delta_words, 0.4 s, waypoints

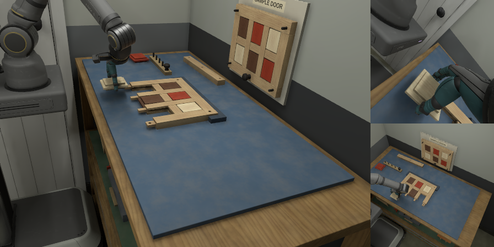R -220 422 997, -1 100 3, -38 -3 92, 68, tips 12 -1 105, 17 79 106, 3 80 105. Base. Camera 482, 3 49 87, 100 -6 0

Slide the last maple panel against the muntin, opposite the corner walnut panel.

R right 3 down 35 near 13 ccw 1 close 15t500513501i500491501m500495500 B500500500
